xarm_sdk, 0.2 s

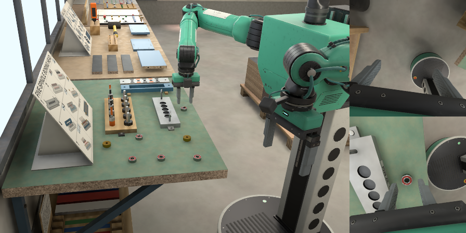R 376 -320 47, -1 0 -100, -97 24 0, 43. L 509 430 258, 0 0 -100, 0 -100 0, 110. Base. Camera 1015 911 675, -39 -80 -46, -91 42 4
right.set_servo_cartesian([376.4, -320.4, 47.1, 179.7, -0.1, -103.8])
right.set_gripper_position(333)
left.set_servo_cartesian([508.5, 430.2, 257.8, 180.0, 0.1, 0.0])
left.set_gripper_position(850)
base.move(0.0, 0.0, 0.0)

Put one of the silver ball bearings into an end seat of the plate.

right.set_servo_cartesian([378.1, -319.9, 31.5, 179.7, -0.1, -103.8])
left.set_servo_cartesian([508.7, 430.1, 257.7, 180.0, 0.0, 0.0])
